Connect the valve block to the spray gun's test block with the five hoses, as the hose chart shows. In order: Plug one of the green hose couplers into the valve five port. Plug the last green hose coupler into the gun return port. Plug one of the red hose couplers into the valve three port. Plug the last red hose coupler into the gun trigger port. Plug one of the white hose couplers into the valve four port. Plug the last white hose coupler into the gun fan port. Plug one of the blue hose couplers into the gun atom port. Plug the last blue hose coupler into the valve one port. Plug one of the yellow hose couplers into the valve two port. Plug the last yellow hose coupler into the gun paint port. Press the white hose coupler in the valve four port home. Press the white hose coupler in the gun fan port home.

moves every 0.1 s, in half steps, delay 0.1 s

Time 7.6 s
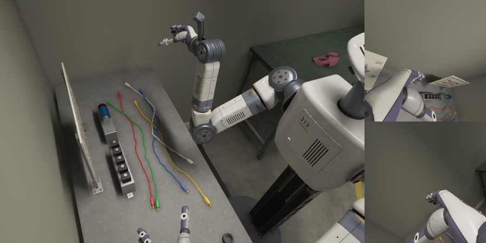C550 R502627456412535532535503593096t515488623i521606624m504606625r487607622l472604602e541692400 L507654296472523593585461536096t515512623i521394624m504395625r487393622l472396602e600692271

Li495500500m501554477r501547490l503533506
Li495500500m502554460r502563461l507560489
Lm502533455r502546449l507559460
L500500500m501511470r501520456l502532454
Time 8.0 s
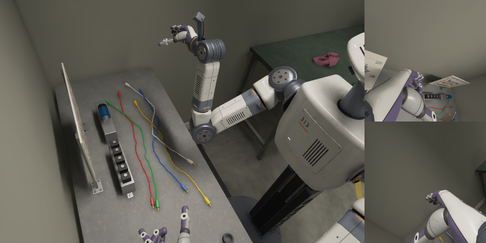C550 R502627456412535532535503593096t515488623i521606624m504606625r487607622l472604602e541692400 L507654296472523593585461536073t515512623i516395624m506454588r489457588l478455593e600692271

Ll500507468
Lr501500493l501498489
Ll500499497
Rm500499500 Lr500500499l501500498
Ri498500500m500485500r500492501l500499501 Lr500500499
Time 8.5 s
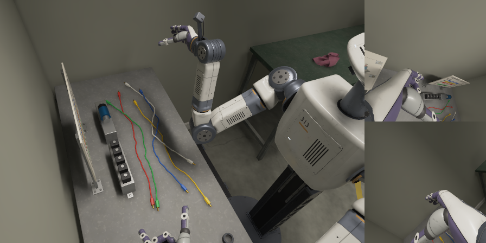C550 R502627456412535532535503593096t515488623i521606624m504606625r487607622l472604602e541692400 L507654296472523593585461536072t515512623i515395624m506456575r490460567l478461561e600692271

Ri496500500m500453485r500462496l502480507 Ll501500499
Ri495500500m501444465r502437471l505448499
Rm502456453r502445450l507437472
Ri498500500m502481463r502472451l505457453
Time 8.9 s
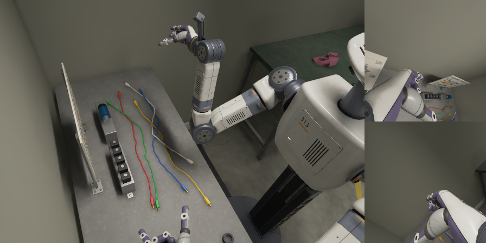C550 R502627456412535532535503593077t515488623i517605624m505554602r488554608l475568608e541692400 L507654296472523593585461536072t515512623i515395624m506456575r490460566l479461560e600692271

Rr501494471l502484460
Rl500500480
Rm500500498r500501497l501500497
Rr500501499l501500498 B500499500
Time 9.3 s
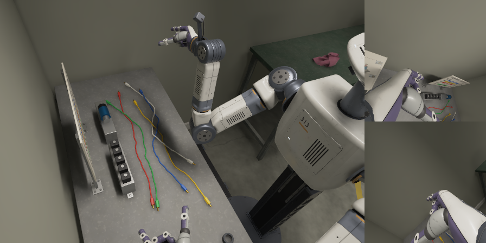C550 R502627456412535532535503593072t515488623i516605624m506544575r490540567l478538561e541692400 L507654296472523593585461536072t515512623i515395624m506456575r490460566l479461560e600692271

B500494500
Rr500500499 B500485500
B501474500
Rl500501499 B501464500
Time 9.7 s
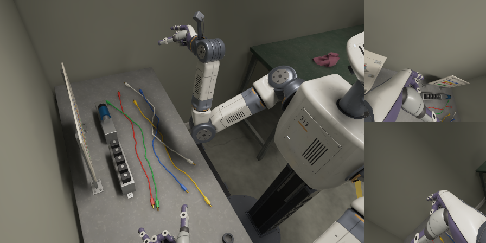C550 R500626460412535532535503593072t515488623i516605624m506544574r490540566l479538561e539692406 L505654300471523593585461536072t515512623i515395624m506456575r490460566l479461560e597692276

B500456500
B501448500
B501442500
B501437499
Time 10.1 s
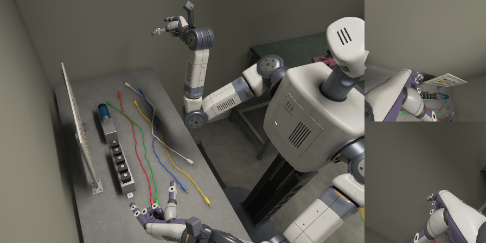C550 R492627478412535532535503593072t515488623i516605624m506544574r490540566l479539560e530692426 L497654318472523593585461536072t515512623i515395624m506456575r490460566l479461560e589692296

B501434499
B501433500
B501433500
B501434500
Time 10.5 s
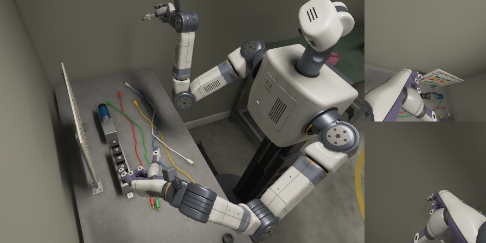C550 R478627508412535532536503593072t515488623i516605624m506544574r490540566l479539560e518692452 L483654349472524593585461536072t515512623i515395624m506456575r490460566l479461560e576692323

B501437500
B501442500
B501447500
B501454500
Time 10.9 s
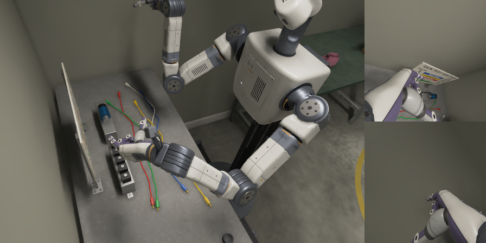C550 R468627530412535532536503593072t515488623i516605624m506544574r490540566l479539560e507692476 L473654370472524593585461536072t515512623i515395624m506456575r490460566l479461560e565692347

B501463499
B500473499
B500482500
hold
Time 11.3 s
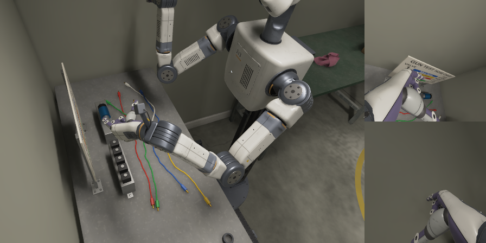C550 R462628544412535532536503593072t515488623i516605624m506544574r490540566l479539560e501692488 L467654384472524593585461536072t515512623i515395624m506456575r490460566l479461560e560692358

hold
hold
hold
hold
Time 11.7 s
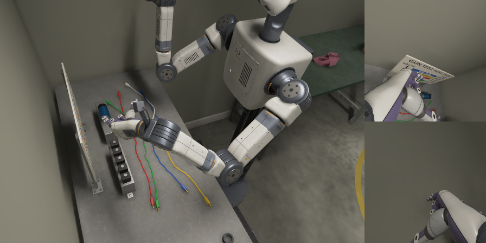C550 R462627543412535532536503593072t515488623i516605624m506544574r490540566l479539560e501692488 L467654383472523593585461536072t515512623i515395624m506456575r490460566l479461560e560692358

hold
hold
hold
hold
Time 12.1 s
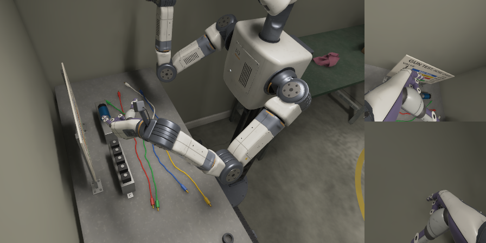C550 R462627544412535532536503593072t515488623i516605624m506544574r490540566l479539560e501692488 L467654384472524593585461536072t515512623i515395624m506456575r490460566l479461560e560692358

hold
hold
hold
hold
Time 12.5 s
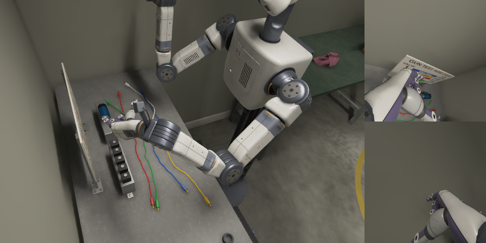C550 R462627544412535532536503593072t515488623i516605624m506544574r490540566l479539560e501692488 L467654384472523593585461536072t515512623i515395624m506456575r490460566l479461560e560692358

hold
hold
hold
hold
hold
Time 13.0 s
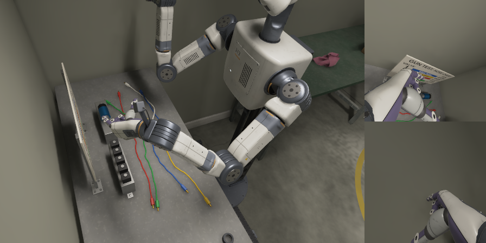C550 R462627544412535532536503593072t515488623i516605624m506544574r490540566l479539560e501692488 L467654384472523593585461536072t515512623i515395624m506456575r490460566l479461560e560692358

hold
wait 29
R490518485492506498500t500505501i499496501 L510512492494506506500t500495502i500510502
R480536471482512496500 L519524484487512511500
R474550458474516493500i500496501 L525534475480518514500t500496501i500509501
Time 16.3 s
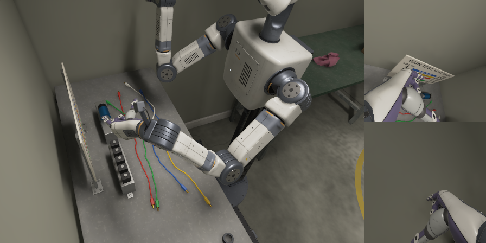C550 R460631541414538534539508592067t515492624i515602625m506544574r490540566l479539560e502692485 L469657383475527593588465534065t515509624i515402625m506456575r490460566l479461560e562694357

R470556454470518491500t500507501i500493501 L528536473477522519500t500494500i500505500
R470558454467518489500t500506500 L528538473476522520500i500504500
R471556459467520489500t500506500i500494500e498486476 L527538474476522520500t500495500i500505499
R473554463467520489500t500504500i500496500e492488493 L525536478475522518500t500495500i500505497
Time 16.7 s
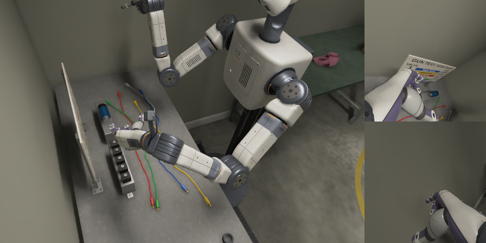C550 R455642533420550534550523583057t515498625i515595626m506544574r490540566l479539560e504690476 L474664378483538591595481526056t515503624i515408625m506456575r490460566l479461560e568696354

R474554466467520489500t500505500i500497500e494486491 L525536478475522518500t500494500i500505494
R475552464466518491500t500506497i500496498e497474466 L524534480477522519500i500504492
R475550464466518491500i500496498e504464444 L525534478477522519500t500495496i500504492
R476550462467518492500t500505493i500495494e506458436 L524534480474522519500t500495493i500504492
